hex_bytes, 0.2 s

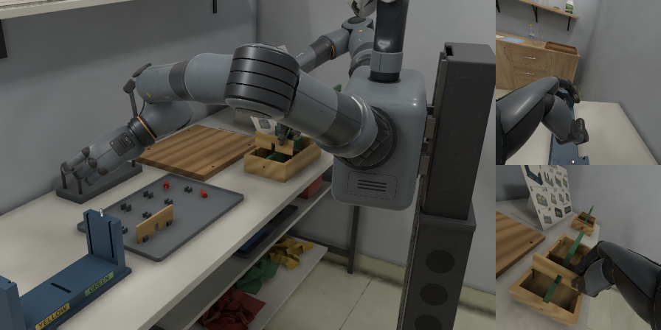R 115 588 1503, -17 97 18, 53 -7 84, 0, tips 17 37 123, 24 54 125, 6 54 124, -14 42 57. L -333 435 939, -71 64 28, 36 -1 93, 18, tips 17 -22 108, 26 -70 109, 6 -44 75, -13 -40 67. Base. Camera 708, 0 41 91, 100 -1 0

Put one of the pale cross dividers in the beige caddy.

80B8058078047E381CFFF800800800800800800800800800800800800800800800800800800CF6800800800800800800800800800800800800800800800
